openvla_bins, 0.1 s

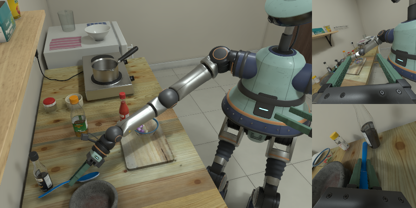R -313 288 926, -65 74 -18, -32 -5 95, 15. L 382 28 726, -61 -40 68, 78 -19 59, 80. Camera 808, -1 -81 -59

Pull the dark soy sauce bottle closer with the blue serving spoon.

127 129 129 129 130 129 31 128 128 128 128 128 128 255
